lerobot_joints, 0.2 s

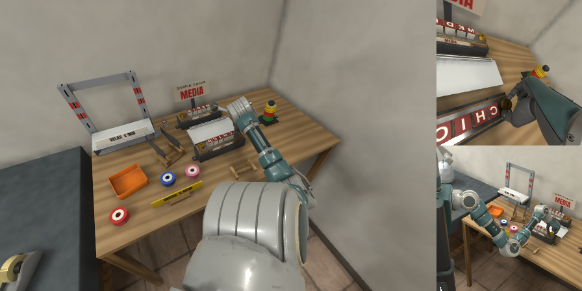R joints -25 35 61 97 15 -84 45, 186 -701 878, 2 1 -100, -2 -100 -1, 13, tips 14 28 124, 16 67 125, 7 45 62, -10 43 56, -22 42 51. Torso joints 724. Base. Head -72 47. Camera 75 -82 1445, 22 -65 -73, -95 -32 0
{"j1.pos": -25.0, "j2.pos": 35.3, "j3.pos": 61.5, "j4.pos": 97.3, "j5.pos": 15.3, "j6.pos": -84.2, "j7.pos": 45.3, "grip.pos": 14, "thumb_x.pos": 13.9, "thumb_y.pos": 28.3, "thumb_z.pos": 124.1, "index_x.pos": 16.0, "index_y.pos": 67.1, "index_z.pos": 124.9, "middle_x.pos": 6.8, "middle_y.pos": 45.4, "middle_z.pos": 62.4, "ring_x.pos": -10.0, "ring_y.pos": 42.7, "ring_z.pos": 55.9, "little_x.pos": -21.9, "little_y.pos": 42.3, "little_z.pos": 51.1, "t1.pos": 723.8, "forward.pos": 0.0, "left.pos": 0.0, "turn_left.pos": 0.0, "pan.pos": -71.5, "tilt.pos": 46.6}

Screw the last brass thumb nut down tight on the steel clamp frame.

{"j1.pos": -29.5, "j2.pos": 35.1, "j3.pos": 64.6, "j4.pos": 96.7, "j5.pos": 26.0, "j6.pos": -76.8, "j7.pos": 31.1, "grip.pos": 13, "thumb_x.pos": 13.9, "thumb_y.pos": 29.4, "thumb_z.pos": 123.9, "index_x.pos": 15.9, "index_y.pos": 66.5, "index_z.pos": 124.7, "middle_x.pos": 6.8, "middle_y.pos": 45.0, "middle_z.pos": 62.8, "ring_x.pos": -10.5, "ring_y.pos": 42.2, "ring_z.pos": 56.4, "little_x.pos": -21.3, "little_y.pos": 41.5, "little_z.pos": 51.7, "t1.pos": 723.8, "forward.pos": 0.0, "left.pos": 0.0, "turn_left.pos": 0.0, "pan.pos": -71.5, "tilt.pos": 46.6}
